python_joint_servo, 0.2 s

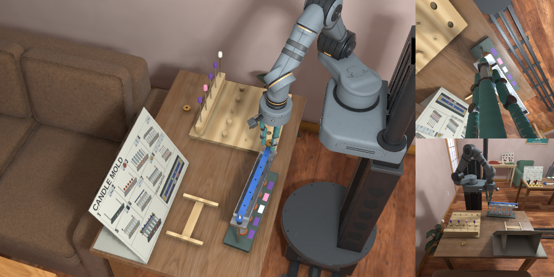R joints 52 -116 27 108 -14 52 139, 308 195 199, 0 0 -100, -100 -3 0, 28. Torso joints 799. Base. Camera 241 1234 1498, 16 -60 -78, -97 -25 -1
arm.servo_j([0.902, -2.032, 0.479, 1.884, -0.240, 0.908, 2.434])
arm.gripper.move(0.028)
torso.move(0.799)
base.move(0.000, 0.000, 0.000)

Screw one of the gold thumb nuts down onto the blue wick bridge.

arm.servo_j([0.984, -2.095, 0.512, 1.820, -0.250, 0.945, 2.856])
arm.gripper.move(0.018)
